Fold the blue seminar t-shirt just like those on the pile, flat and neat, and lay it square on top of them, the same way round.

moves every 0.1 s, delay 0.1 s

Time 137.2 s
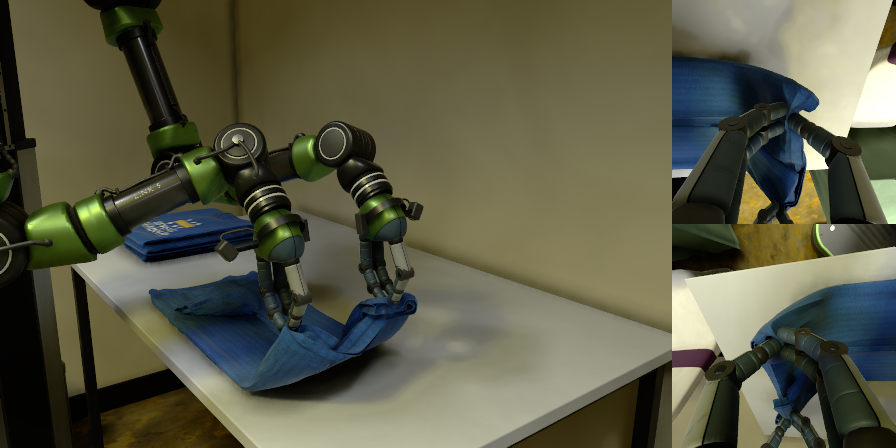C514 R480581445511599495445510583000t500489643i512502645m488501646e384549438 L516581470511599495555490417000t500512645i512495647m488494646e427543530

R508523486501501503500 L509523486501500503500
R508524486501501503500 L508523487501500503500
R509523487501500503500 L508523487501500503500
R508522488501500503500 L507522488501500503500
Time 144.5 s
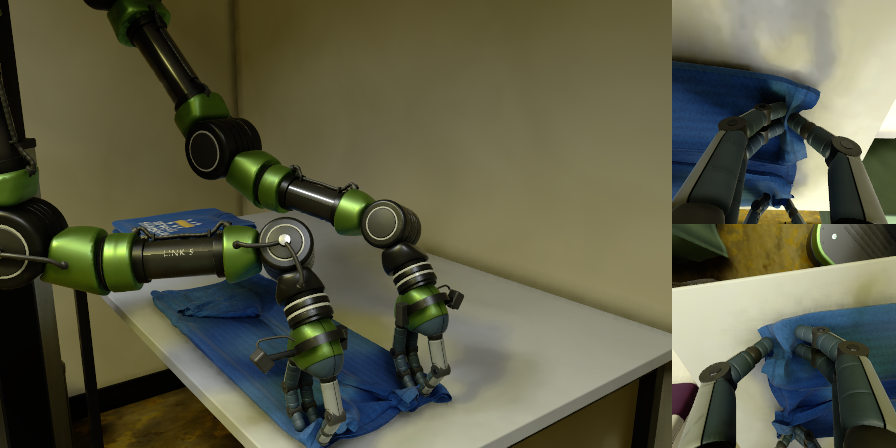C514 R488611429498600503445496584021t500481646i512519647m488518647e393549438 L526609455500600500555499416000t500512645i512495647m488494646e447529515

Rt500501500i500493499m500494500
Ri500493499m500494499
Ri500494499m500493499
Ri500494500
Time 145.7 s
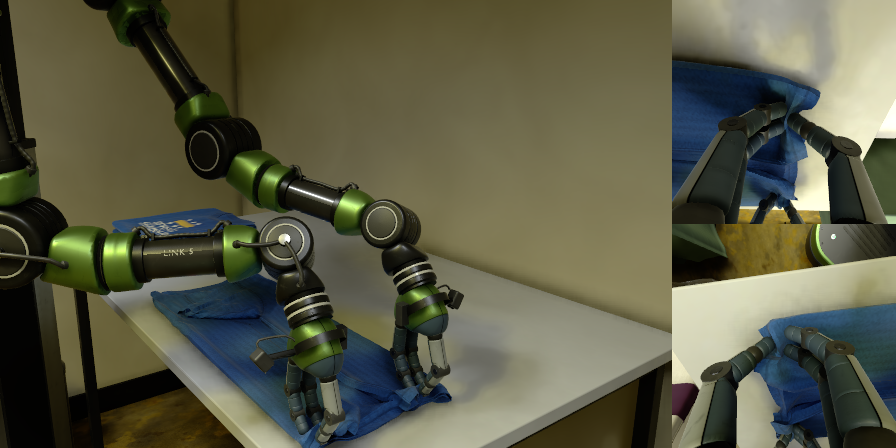C514 R488610429498600503445496583008t500482646i512509647m488505648e393549438 L526609455500600500555499416000t500512645i512495647m488494646e447529515

Rt500528485i500476487m500478486
Rm500480488
Rt500524487i500479489
hold
Ri500480489
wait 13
R497494499498500499500 L499496501
R496486499497500498500 L499492501
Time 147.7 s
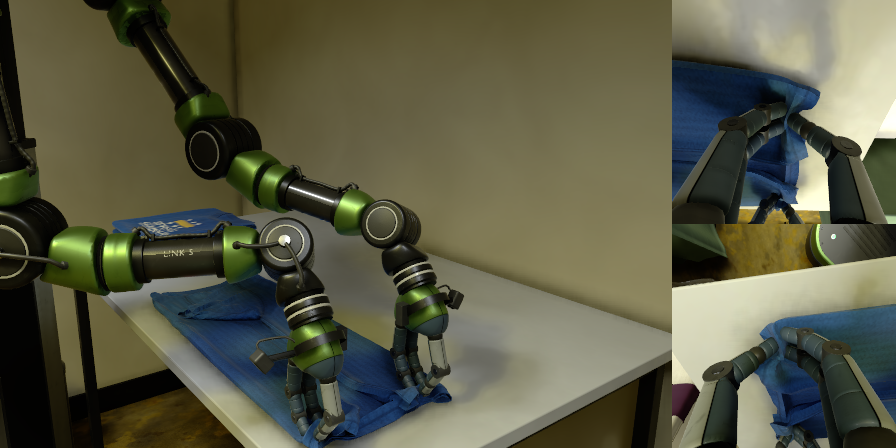C514 R488611429498600504445496583000t500486643i512504646m488503646e393549438 L526609455500600500555499416000t500512645i512495647m488494646e447529515

R495481500497500498500 L499487502
R494480501498500499500t500522488 L499484503
R494482501 L498482504
R495482502499500499500 L498482504
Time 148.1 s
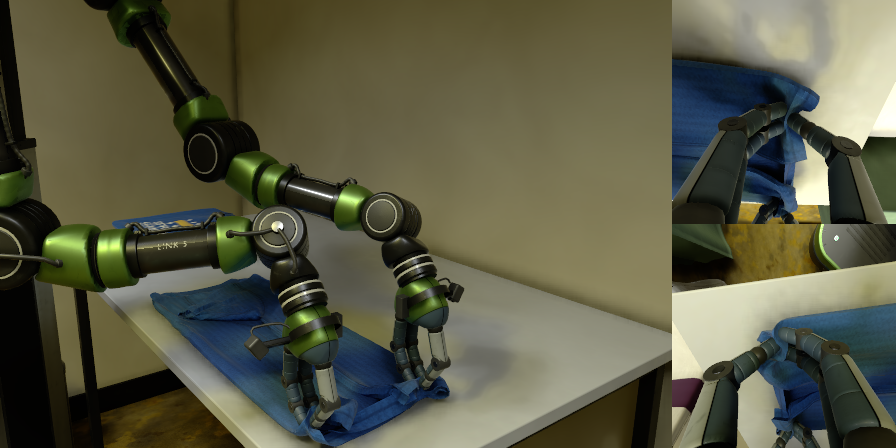C514 R487606429500600501445499583000t500488643i512502645m488502645e391549438 L526606455500600500555499416000t500512645i512495647m488494646e445530516

R495482502499500499500 L497483505499500499500
R494482503499500499500 L497483506
R493483504499500499500 L496482507499500498500
R493483506499500498500 L495482508
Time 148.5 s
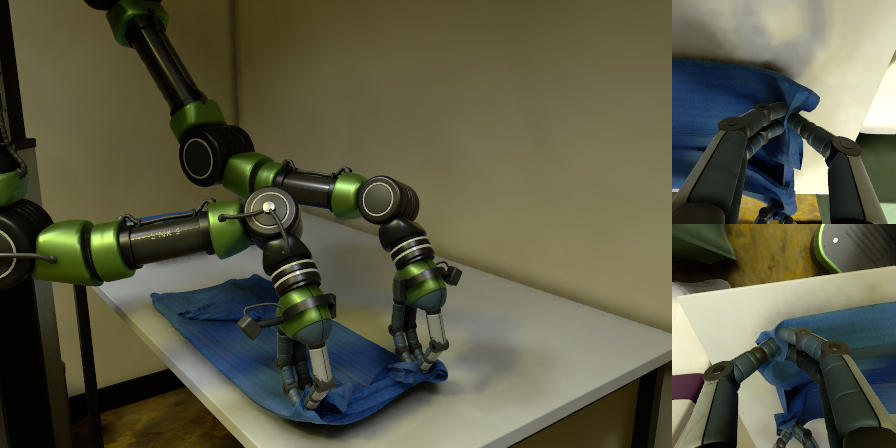C514 R485599430501600499445501583000t500488643i512502645m488502645e389549438 L525600457501600499555498416000t500512645i512495647m488494646e443533518

R492483508499500498500 L494482510499500498500
R491482509499500498500 L494482511499500498500
R490482510499500498500 L493482512499500497500
R490483510499500497500 L493483512
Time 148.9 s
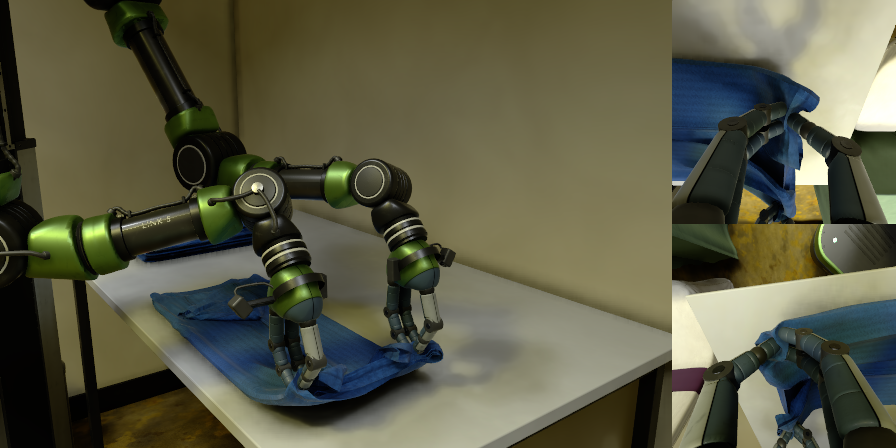C514 R483593432503600498445503583000t500488643i512502645m488502645e386549438 L524593460504600498555496416000t500512645i512495647m488494646e439536522

R493488508 L494489509499500498500
R496494504 L497494505
hold
hold
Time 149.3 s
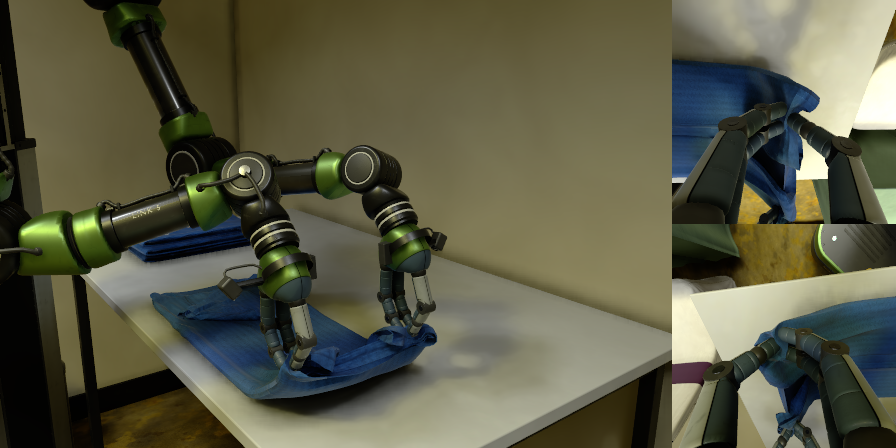C514 R480589435506600497445506583000t500488643i512502645m488502645e383549438 L522589463506600496555494416000t500512645i512495647m488494646e435538524

hold
hold
hold
R496492503500500499500 L496492504500500498500
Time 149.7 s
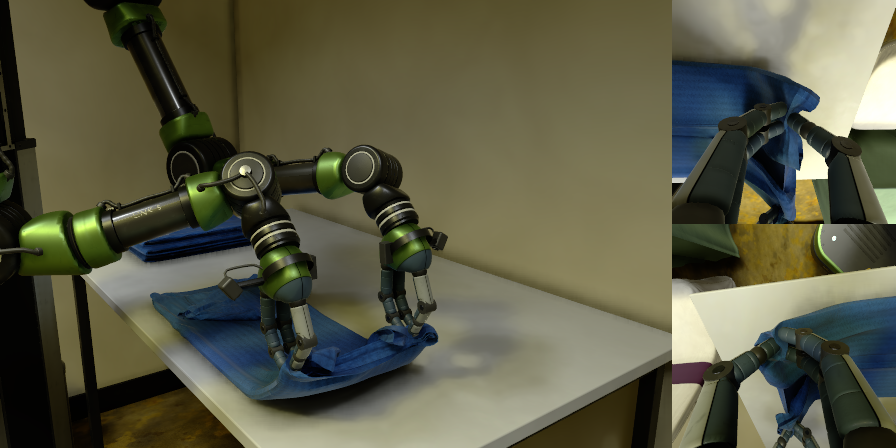C514 R480589435506600497445505583000t500488643i512502645m488502645e383549438 L522589463506600496555494416000t500512645i512495647m488494646e435538524

R494484506500500498500 L494485507500500497500
R492479509500500496500 L493479509500499496500
R491479510500500496500 L492478510501499496500
R491479510500500496500 L492479510501500496500
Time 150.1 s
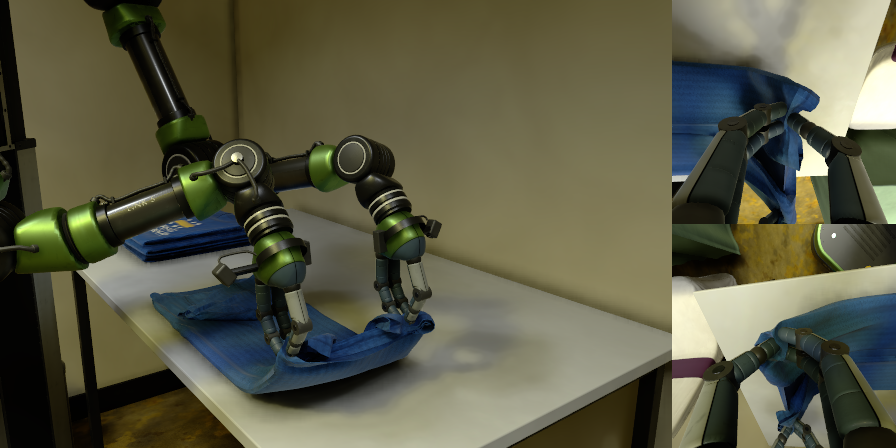C514 R479584437509600497445507583000t500488643i512502645m488502645e382549437 L521584465510599496555492417000t500512645i512495647m488494646e433540526

R492480510501500497500 L492480510501500497500
R492480511501500497500 L492480511501500497500
R492481511501500497500 L492481512501500497500
R491481511501500497500 L491481512502500496500
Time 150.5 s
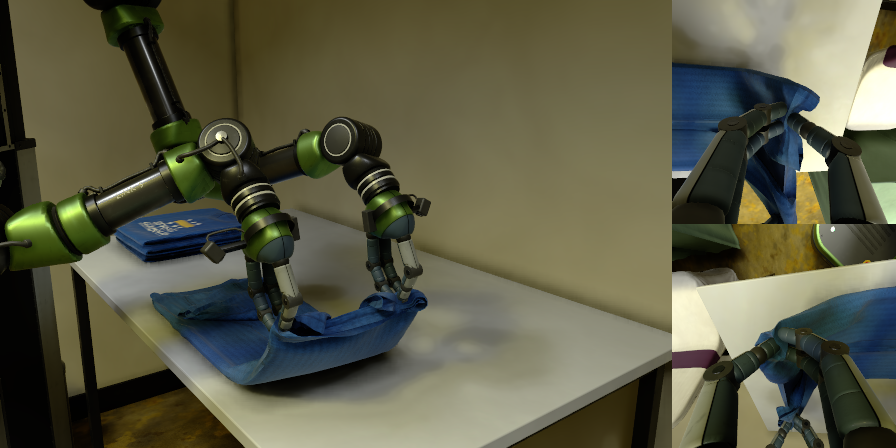C514 R476577440513599498445509583000t500488643i512502645m488502645e380549437 L518577469514599498554490417000t500512645i512495647m488494646e429542528

R490482512502500497500i500482490 L491482512502500497500
R490482512502500497500 L490483512502500497500
R490483513502500497500 L491483513502500497500
R490483513502500497500 L490483514502500497500
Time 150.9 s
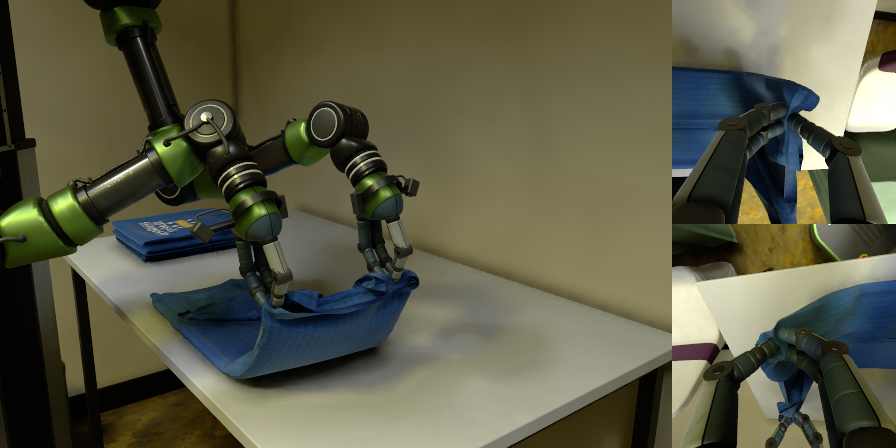C514 R473570445517599500446509583000t500488643i512502645m488502645e378549436 L516571473518598500554490416000t500512645i512495647m488494646e426543530

R490484514502500497500 L490484514502500497500
R489484514502500497500 L489484515502499497500
R489484515502500498500 L489485515503499498500
R488485515502500498500 L488485516503499498500
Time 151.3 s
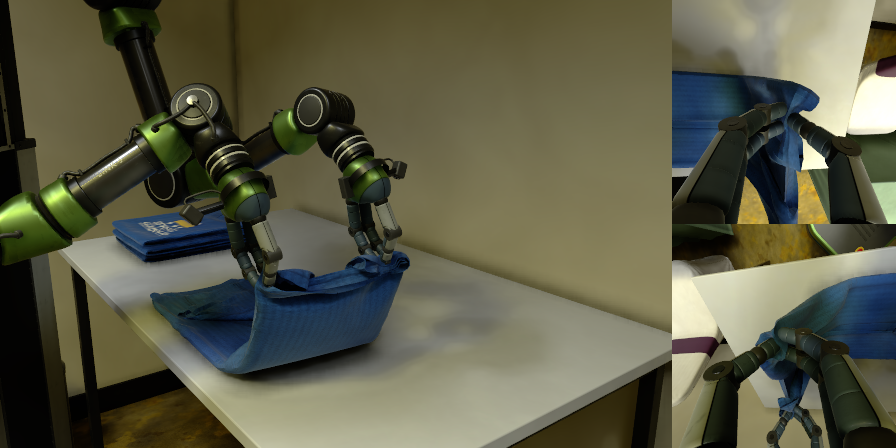C514 R470565450521598502446510584000t500488643i512502645m488502645e376549435 L512565478521598502554490416000t500512645i512495647m488494646e422545532

R488485516503500498500 L488485516502500498500
R488486516503500498500 L488486517502500498500
R488487516502499498500 L489487516502500498500
R491491511 L492491511
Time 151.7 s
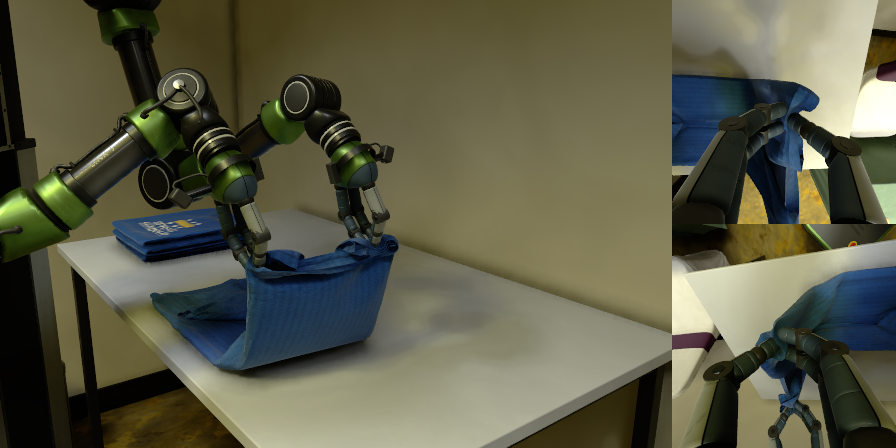C514 R466560455524597505446508584000t500488643i512502645m488502645e376549434 L508560484524597505554491416000t500512645i512495647m488494646e419546535

R495495506501500499500 L495495505501500499500
L498498501
hold
hold
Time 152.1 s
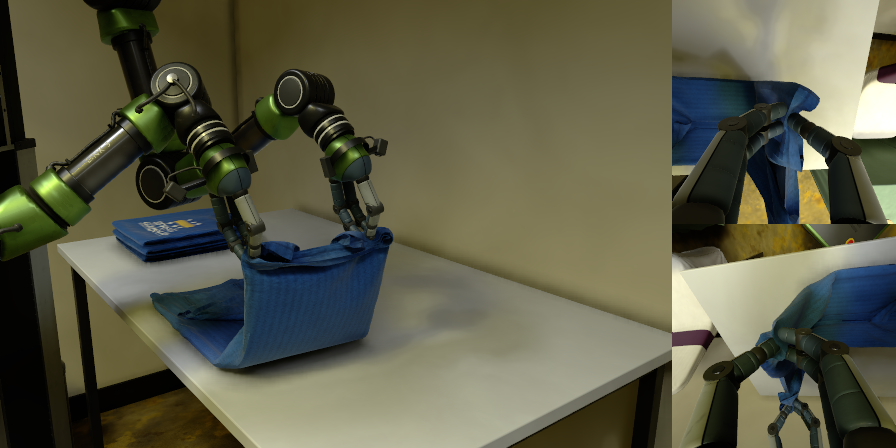C514 R465558457525597506446508584000t500488643i512502645m488502645e376549433 L507558486525597506554491416000t500512645i512495647m488494646e418546536

hold
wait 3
B498503500
B492509500
B484518500
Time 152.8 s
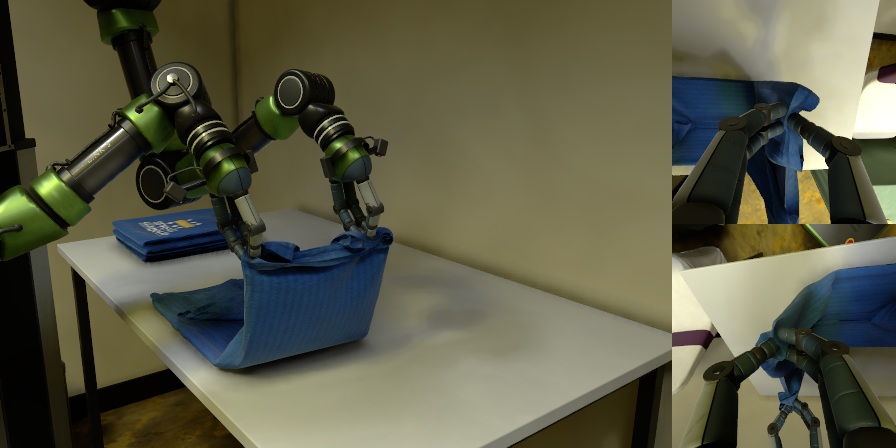C514 R465558458525597507446508584000t500488643i512502645m488502645e376549434 L507558486525597506554491416000t500512645i512495647m488494646e418546536

B477527500
B470535500
B465541500
B461546500
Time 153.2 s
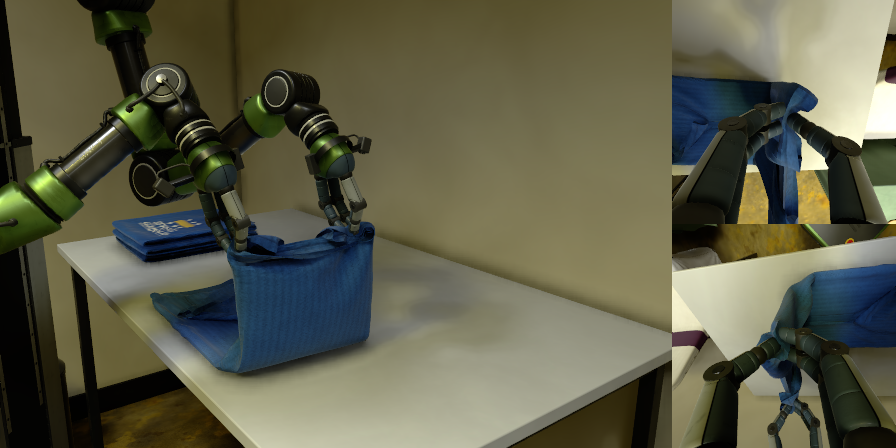C514 R457558469525597507446508584000t500488643i512502645m488502645e368549445 L499558497525597506554491416000t500512645i512495647m488494646e409547548

B459549500
B458550500
B458550500
B459548500
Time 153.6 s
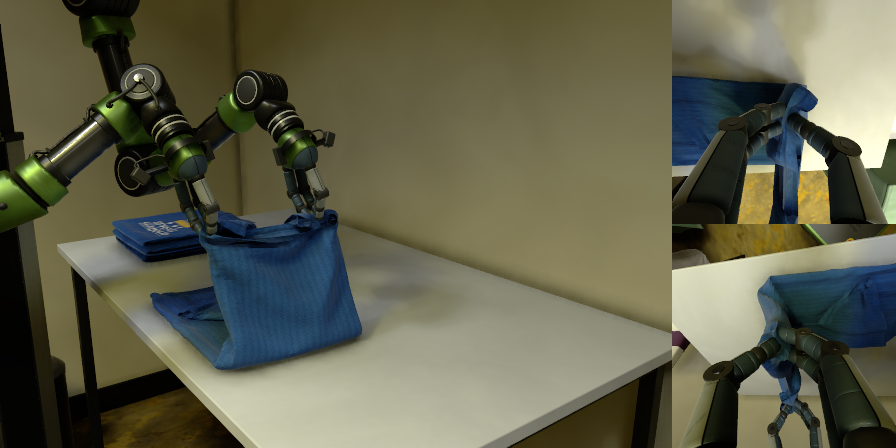C514 R442558492525597507446508584000t500488643i512502645m488502645e353549468 L484558521525597506554491416000t500512645i512495647m488494646e395546570

B461545500
B465540500
B471534500
B478527500
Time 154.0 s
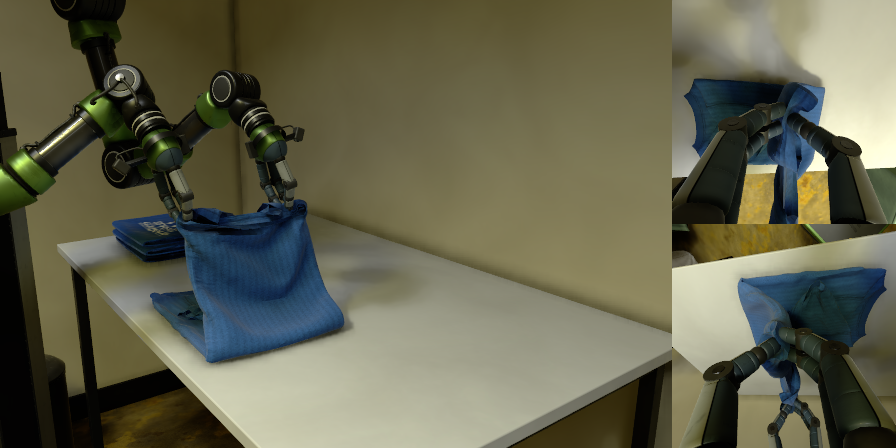C514 R427558514525597506446508584000t500488643i512502645m488502645e339549490 L469558543525597506554491416000t500512645i512495647m488494646e380546592

B484519500
B491510500
hold
hold
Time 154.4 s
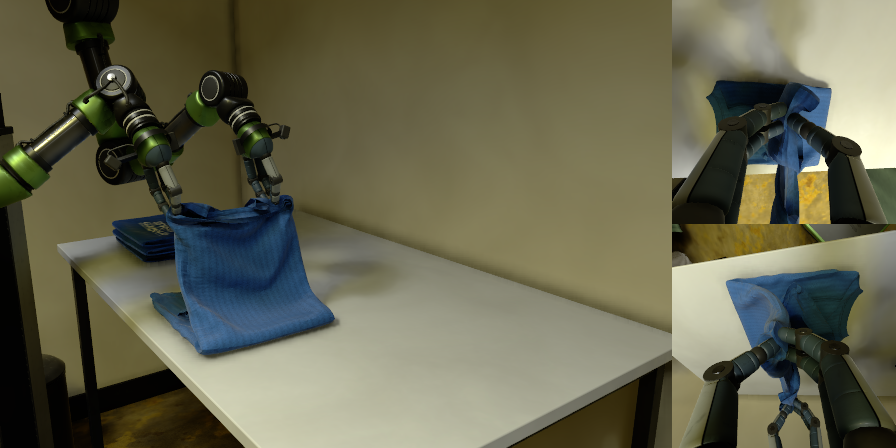C514 R421558524525597506446509584000t500488643i512502645m488502645e332549499 L463558553525597505554491416000t500512645i512495647m488494646e374546602

hold
hold
hold
hold
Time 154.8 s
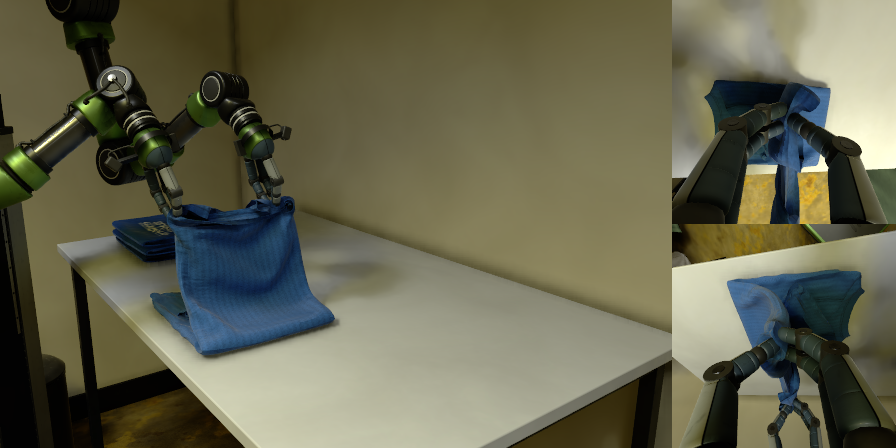C514 R422558523525597507446508584000t500488643i512502645m488502645e333549499 L464558551525597506554491416000t500512645i512495647m488494646e374546601

hold
hold
hold
hold
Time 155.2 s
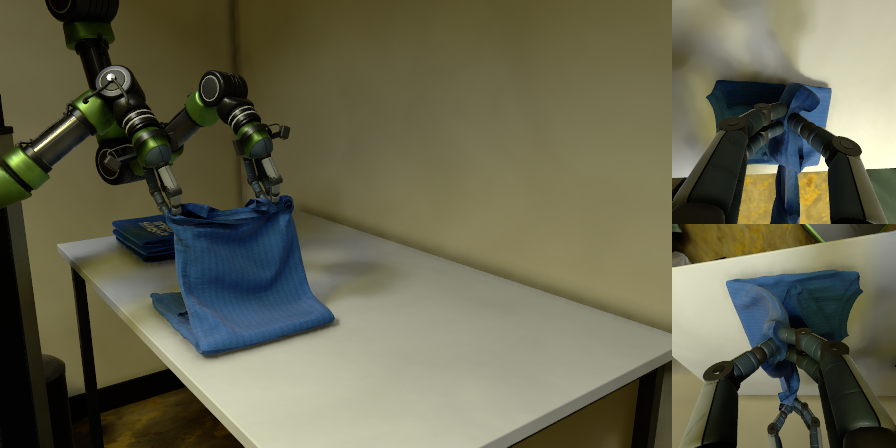C514 R421558524525597506446508584000t500488643i512502645m488502645e332549499 L463558552525597506554491416000t500512645i512495647m488494646e374546602

hold
hold
R493509507 L494508506
R489519512499500499500 L491517512
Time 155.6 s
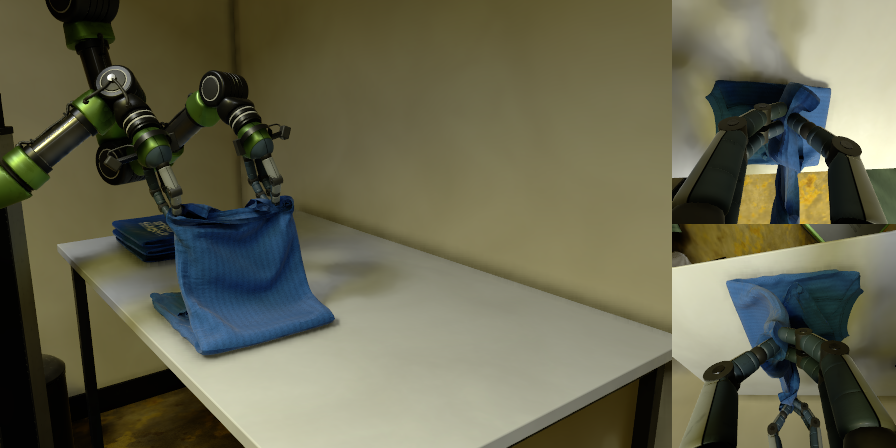C514 R421558523525597506446508584000t500488643i512502645m488502645e332549499 L463558552525597506554491416000t500512645i512495647m488494646e374546602

R486525516 L488524516499500500500
R487525517498500500500 L488525517
R488525517 L488525517
R488525516 L489525517499500500500
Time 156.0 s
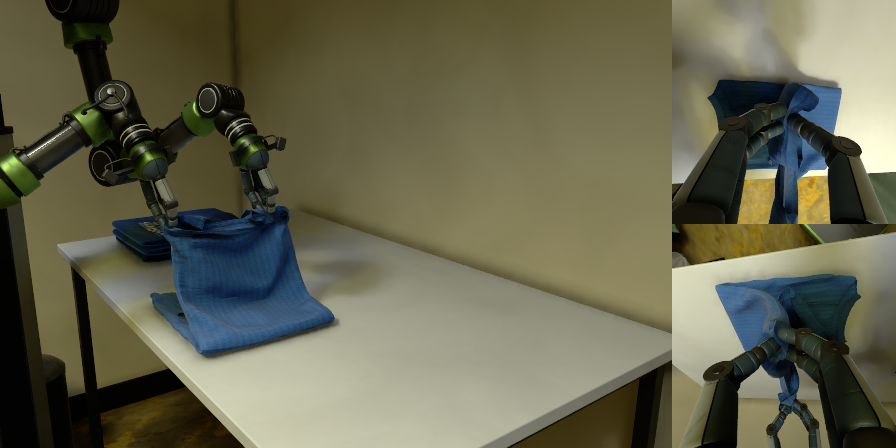C514 R418565528525597505446510584000t500488643i512502645m488502645e329548496 L460565556525597505554491416000t500512645i512495647m488494646e367548606

R489525515499501500500 L489525516498500500500
R489524515499501500500 L489524515
R489524514498500500500 L489524514
R489523514498500501500 L490523514499500500500
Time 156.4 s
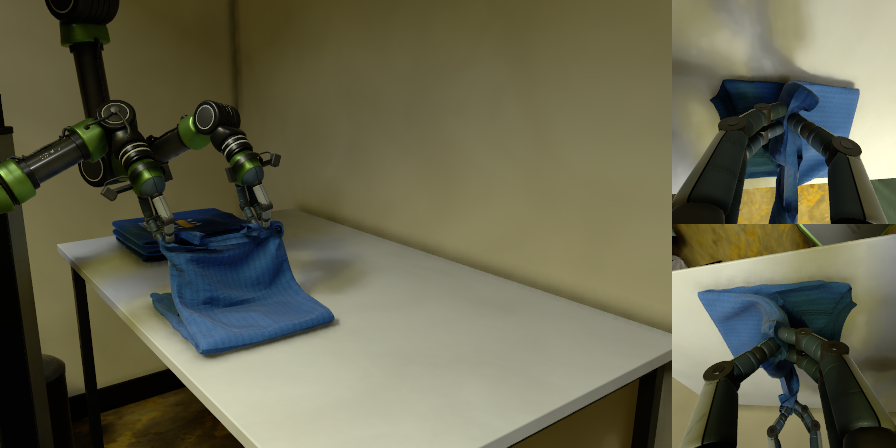C514 R414575534525597503447511584000t500488643i512502645m488502645e328548493 L457575562525597503554489416000t500512645i512495647m488494646e359549611

R490523513 L491523514498500500500
R491523513499500501500 L491523513498500500500
R491522513499500501500 L491523513498500501500
R491522512498500501500 L491522512498501501500
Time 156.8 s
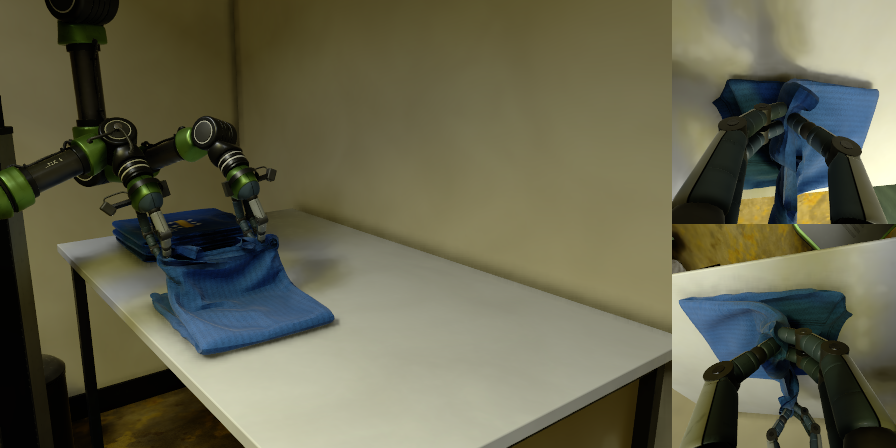C514 R411583539524597501447512584000t500488643i512502645m488502645e329548492 L453583567524597501554488417000t500512645i512495647m488494646e353549614

R491521512498500501500 L491522512
R491521512498500501500 L491521512498500500500
R492521511498500501500 L491521512498500501500
R492521511498500501500 L492521511498500501500
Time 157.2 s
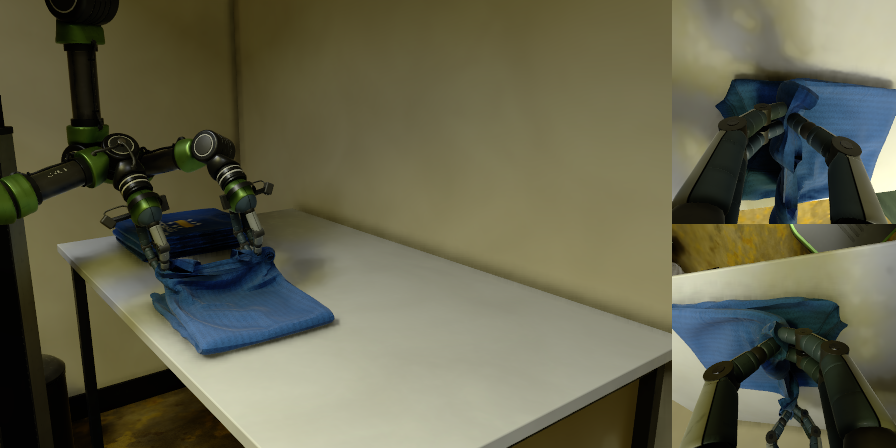C514 R408591543523597499447514583000t500488643i512502645m488502645e331548492 L451591571523597499553487417000t500512645i512495647m488494646e348549616

R492521510498501501500 L492520510498500501500
R492520510498501502500 L493520510497500501500
R493520509498501502500 L493520510497500501500
R493519509498500502500 L494519509498500501500
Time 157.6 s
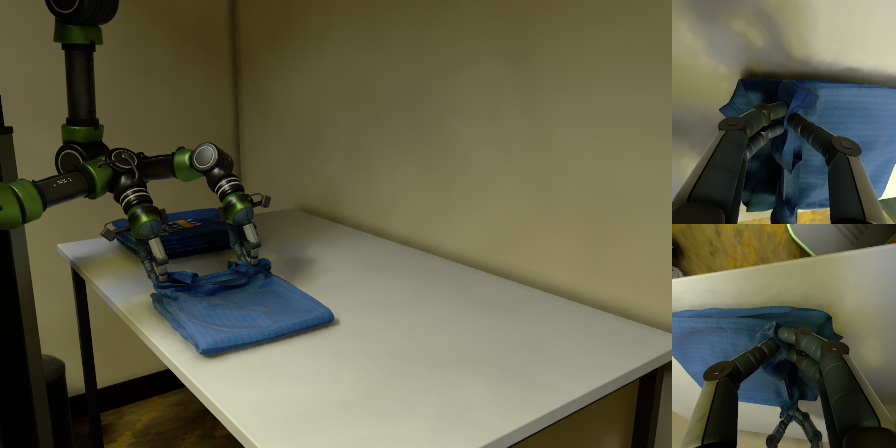C514 R406599547522598496447515583000t500488643i512502645m488502645e334549494 L448599575521598496554485417000t500512645i512495647m488494646e344549616

R495513505 L495513506499500501500
hold
hold
hold
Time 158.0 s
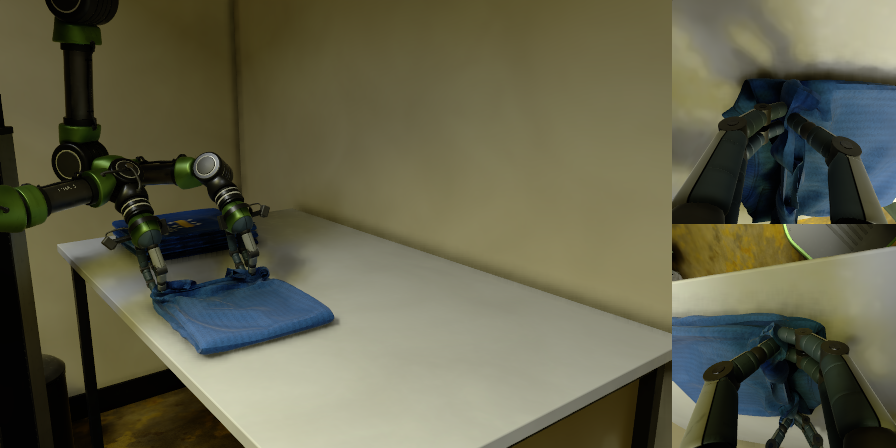C514 R404604549520598494447516583000t500488643i512502645m488502645e335549496 L447604577520598494554484417000t500512645i512495647m488494646e342549616

hold
hold
R499500500
L500499499
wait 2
L499500500
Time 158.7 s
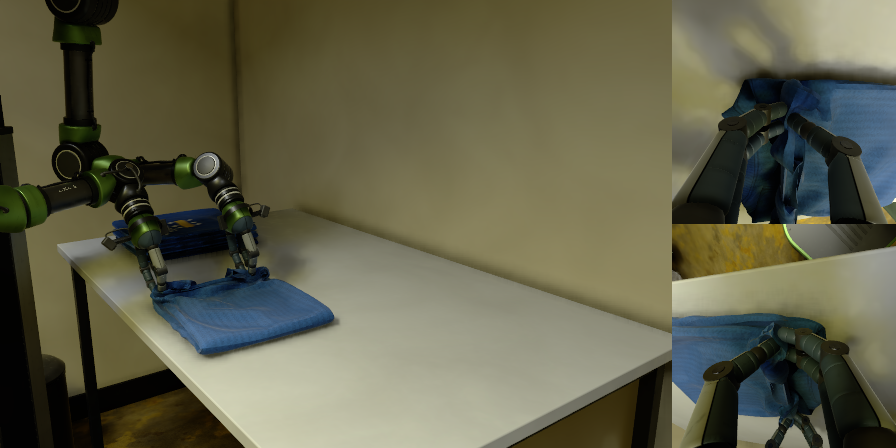C514 R404604549520598494447516583000t500488643i512502645m488502645e335549496 L447604577520598494554484417000t500512645i512495647m488494646e343549616

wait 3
R497501500 L499501501
R495502500 L499502503
R495503500 L499503504
R495503501 L499502503
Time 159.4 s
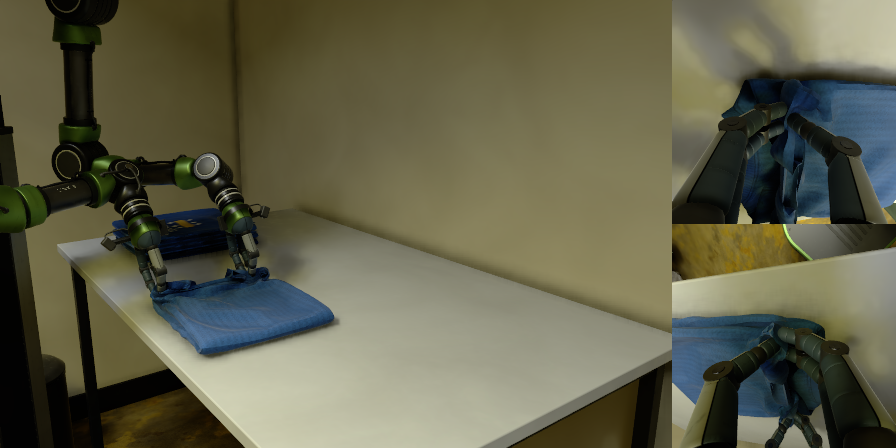C514 R404605549520598494447516583000t500488643i512502645m488502645e335549495 L447605577520598494554484417000t500512645i512495647m488494646e342549616

L499501502
R497501500
L500500501
hold
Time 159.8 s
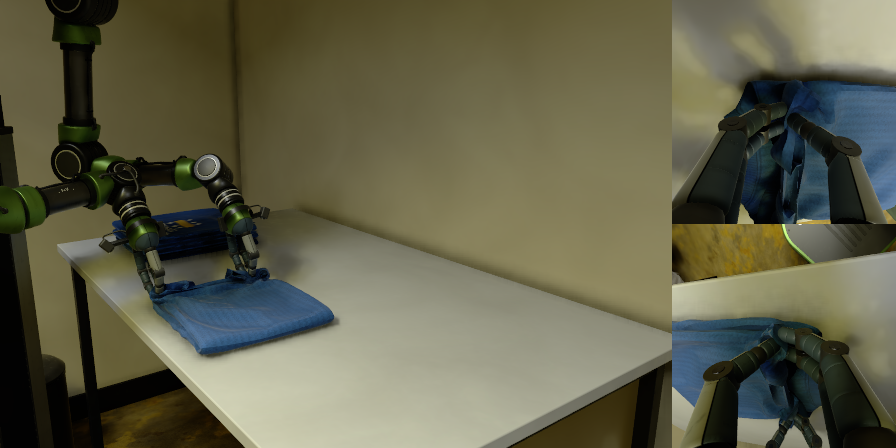C514 R403605549520598494447516583000t500488643i512502645m488502645e335549495 L446605578520598494554484417000t500512645i512495647m488494646e342548616

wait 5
R498499501 L498499502t500473485
R497499503t500515493i500490494m500489494 L497499503t500480490i500514492m500513493
R496499504t500500499i500508499m500507499 L496500504t500497497i500496497m500497498
R496500504t500488502i500521501m500521501 L497500504t500511500i500483499m500484500
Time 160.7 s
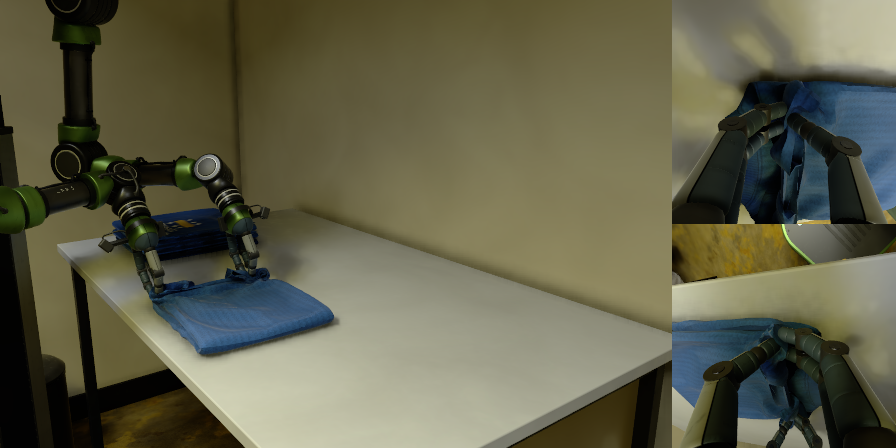C514 R402605550520598494447516583000t500488643i512502645m488502645e335549495 L446605579520598494554484417000t500512645i512495647m488494646e342548616

R496500504t500485503i500522502m500523502 L497499504t500514501i500481500m500482500
R497499504t500486503i500518502m500519502 L497499504t500514502i500484501m500485501
R497499504t500494501i500508501m500508501 L496499503t500506501i500493501m500493501
R497499503t500499500i500502500m500502500 L496499503
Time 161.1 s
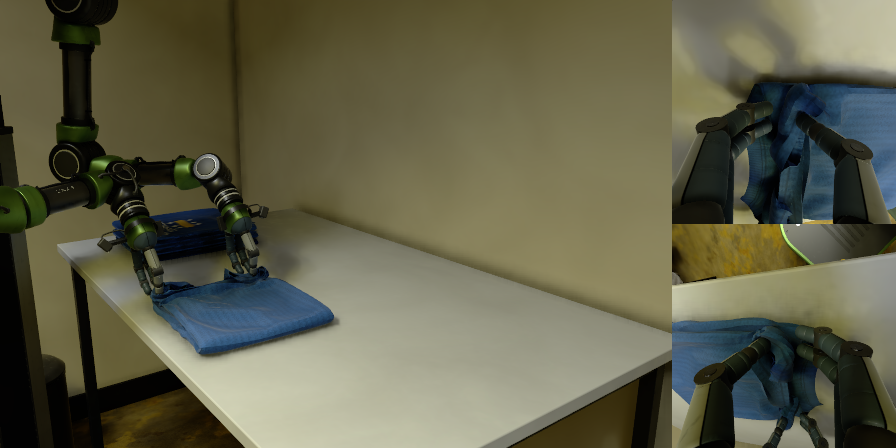C514 R401605551520598494447516583031t500475645i512523646m488523647e336549496 L446605580520598494554484417029t500524645i512478646m488478646e341548616

R497499503 L497499503
R497499502 L497499502
R498498502m500499500 L498498502m500501500
R498498502 L498498502
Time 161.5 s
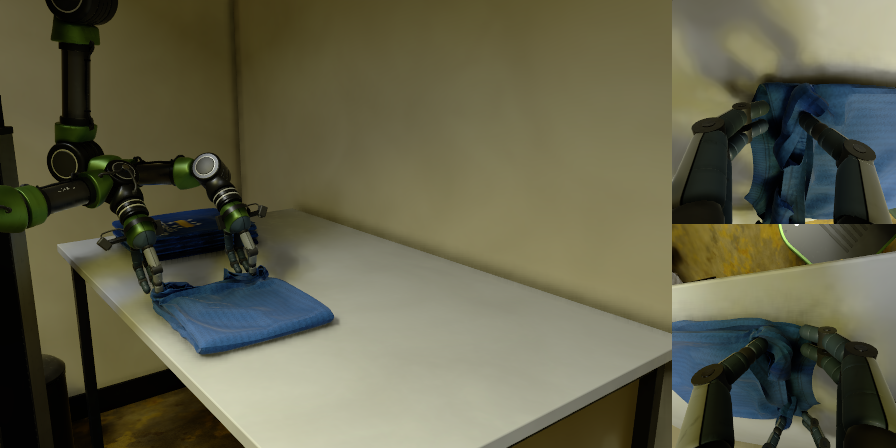C514 R400605552520598494447516583035t500474645i512525647m488526647e336549496 L445605581520598494554484417033t500526645i512476647m488475647e340548616

R498495502 L498495502
R498493502 L498493502
R498490501 L498490501
R498489501 L498488501
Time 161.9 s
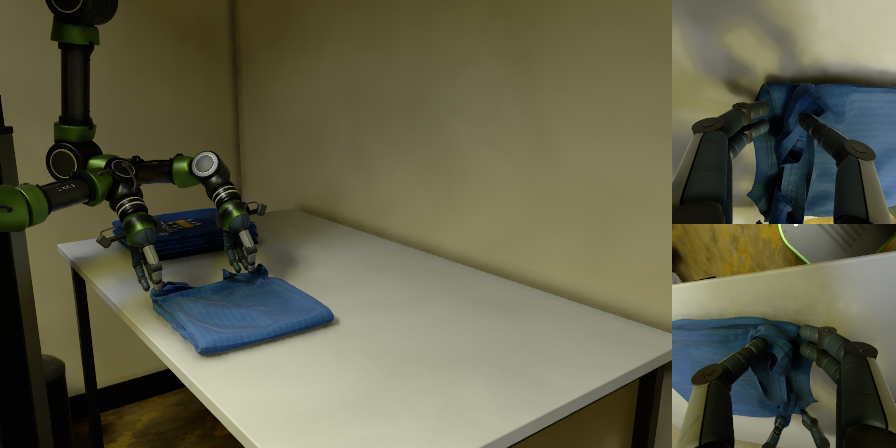C514 R400604553520598494447516583034t500474645i512525646m488525647e336549496 L444604582520598494554484417033t500526645i512476647m488476647e339548616

R498487501 L498486501
R498485501 L499484501
R499483501 L499483501
R499483500 L499484501
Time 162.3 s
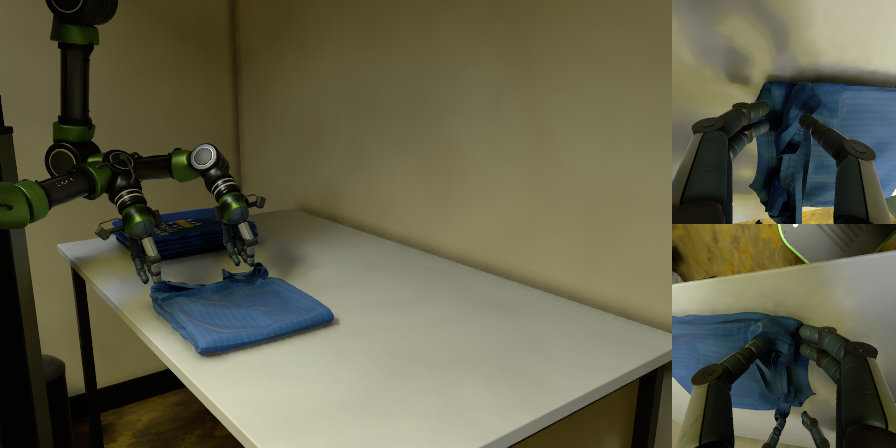C514 R400599554520598494447516583034t500474645i512525646m488525647e337549497 L444599583520598494554484417033t500526645i512476647m488476647e338548616

R499488500 L499489500
L499494500
hold
hold
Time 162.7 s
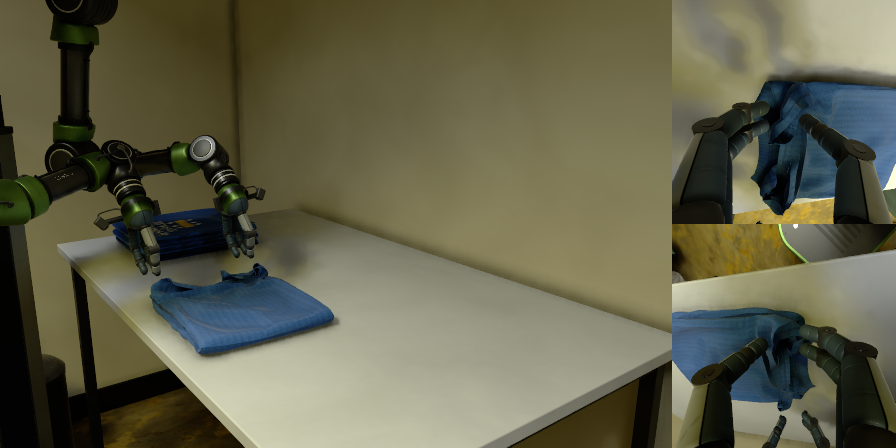C514 R400595554520598494447516583034t500474645i512525646m488525647e337549497 L444595583520598494554484417033t500526645i512476647m488476647e338548616

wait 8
R507498493499495501500t500494500i500506500m500506500 L504498491501506501500t500506500i500494500m500494500
R514496486498489503500t500492500i500508500m500508500 L508496482503511502500t500511500i500489500m500489500
R519496481498485504500 L512495476504515503500
R520496481499484504500 L512496476504516503500
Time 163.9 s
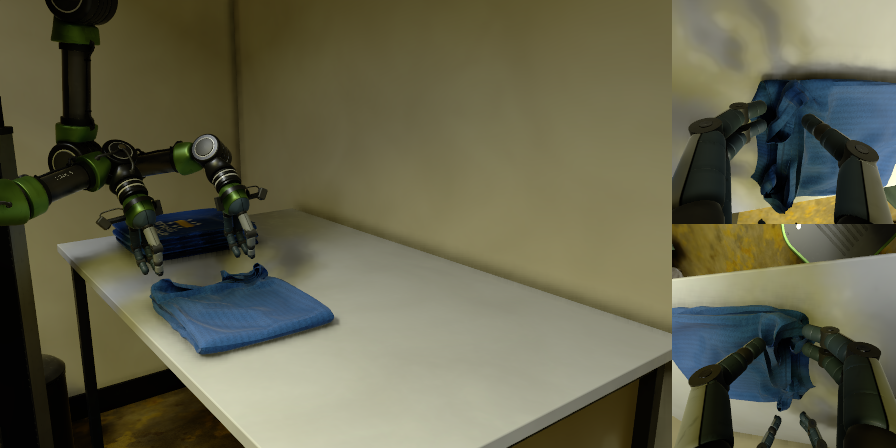C514 R402595552519598494442516580043t500469645i512530647m488529647e336549496 L445594580519598494549486414043t500531645i512471647m488471647e342548616

R520497482499484504500 L512497477503516503500t500502500i500498500
R519498482499484504500 L511498477503516503500
R518499483499484504500 L510498478503516503500
R518499485499484504500 L510499479503516504500
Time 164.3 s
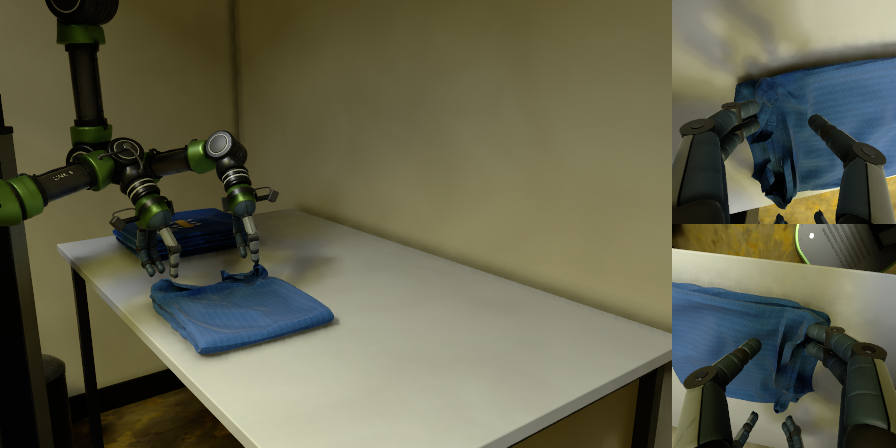C514 R409594545514599496426513567050t500466645i512533647m488533647e332548494 L450593572514599496532492406054t500536645i512465647m488465647e353549614

R518500485499484504500 L510500480503516504500
R518501485499483504500 L510501480503517504500
R519503486500483504500 L509503480502518504500
R518505487500482505500 L509505480502518505500
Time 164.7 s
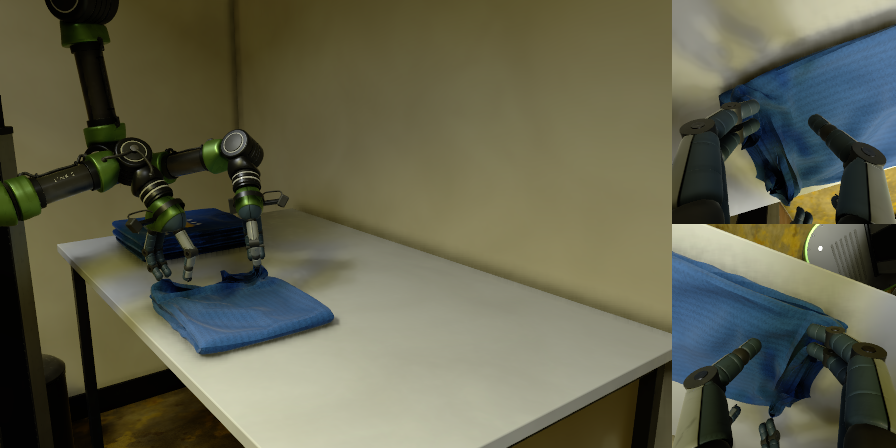C514 R416594539508600497414509550050t500466645i512533647m488533647e330548495 L453594564509600498512497401054t500536645i512465647m488465647e364549610

R516508488501484504500 L508507482502516505500
R514509490501486504500 L507508485502514504500
R510510492501489502500 L504510489501511503500
R507510495500491502500 L503511492500509502500
